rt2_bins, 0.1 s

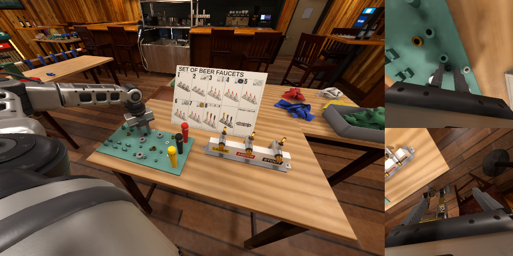R 377 -281 311, 0 0 -100, 0 -100 0, 110. L 348 490 24, 0 0 -100, 93 -37 0, 24. Base. Head 34 42. Camera 109 47 461, 61 42 -67, 57 -82 0

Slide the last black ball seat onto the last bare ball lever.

0 128 128 128 128 128 128 0 128 128 128 128 128 128 255 128 128 128 128 128
